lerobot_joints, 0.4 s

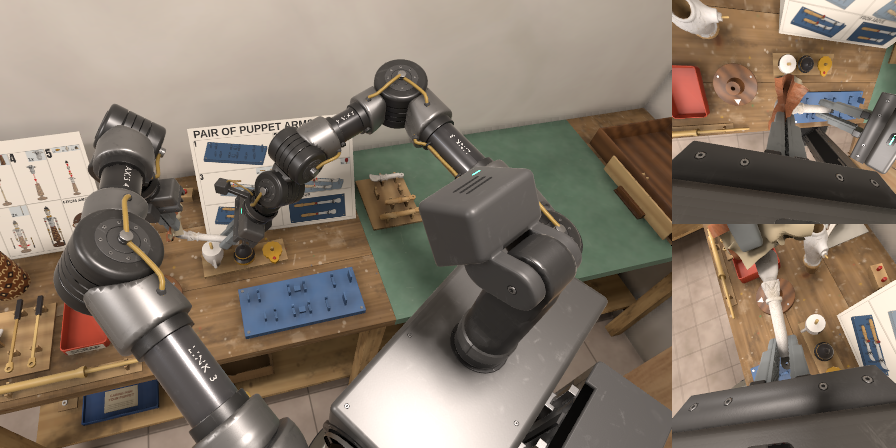R joints 100 17 -103 104 -49 -17 -55, 584 6 222, 41 43 -80, 74 -67 2, 14. L joints 112 2 -119 53 -71 43 100, 646 83 292, -4 -20 -98, -69 -70 17, 2. Torso joints 740. Base. Camera 49 292 1047, 38 -47 -80, -73 -68 5
{"right_j1.pos": 99.9, "right_j2.pos": 17.3, "right_j3.pos": -103.2, "right_j4.pos": 103.8, "right_j5.pos": -49.1, "right_j6.pos": -16.5, "right_j7.pos": -54.5, "right_grip.pos": 12, "left_j1.pos": 111.9, "left_j2.pos": 1.9, "left_j3.pos": -119.2, "left_j4.pos": 53.4, "left_j5.pos": -71.4, "left_j6.pos": 43.4, "left_j7.pos": 100.4, "left_grip.pos": 2, "t1.pos": 739.6, "forward.pos": 0.0, "left.pos": 0.0, "turn_left.pos": 0.0}

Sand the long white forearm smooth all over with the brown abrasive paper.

{"right_j1.pos": 100.1, "right_j2.pos": 16.7, "right_j3.pos": -103.9, "right_j4.pos": 104.1, "right_j5.pos": -50.0, "right_j6.pos": -17.3, "right_j7.pos": -54.6, "right_grip.pos": 0, "left_j1.pos": 110.9, "left_j2.pos": -1.1, "left_j3.pos": -122.4, "left_j4.pos": 51.8, "left_j5.pos": -70.8, "left_j6.pos": 44.9, "left_j7.pos": 102.9, "left_grip.pos": 0, "t1.pos": 739.3, "forward.pos": 0.0, "left.pos": 0.0, "turn_left.pos": 0.0}
